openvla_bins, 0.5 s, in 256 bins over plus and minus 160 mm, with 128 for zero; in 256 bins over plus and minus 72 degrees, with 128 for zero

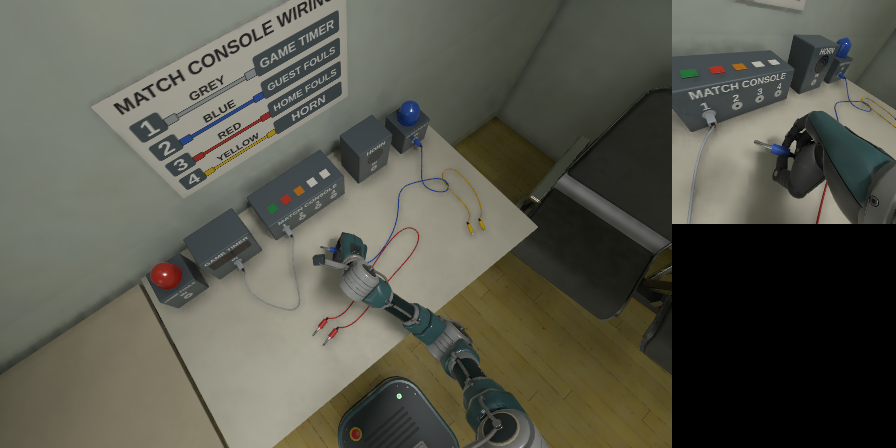R 1 80 1007, -35 24 90, 29 -89 35, 3, tips 18 33 107, 19 58 108, 7 45 64, -10 43 57, -22 42 52. Base. Camera 1042, -4 -38 -92

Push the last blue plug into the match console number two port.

118 122 135 130 133 146 0 128 128 128 128 128 128 128 128 128 128 128 128 128 128 128 128 128 128
